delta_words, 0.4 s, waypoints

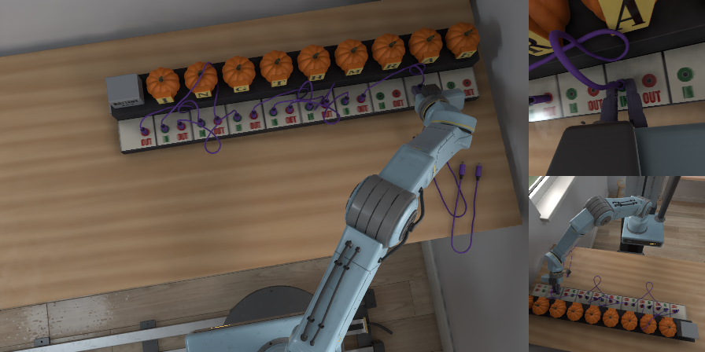R 368 1145 386, -11 72 68, 99 1 15, 11. Base. Camera 1200, 0 99 15, 100 0 0

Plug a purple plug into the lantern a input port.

R down 14 tipaway 0 close 11 B500500500
